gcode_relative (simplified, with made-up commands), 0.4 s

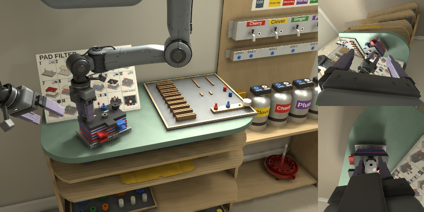R 55 94 113, 0 0 -100, 73 69 0, 42. L -139 175 244, 41 -54 -73, 35 84 -43, 94. Base. Camera -954 -77 735, 85 -9 -51, -12 -99 -1

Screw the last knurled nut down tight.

T1 G91 G1 X0.1 Y0.0 Z0.2 A0.0 B0.2 C47.8 S41.7
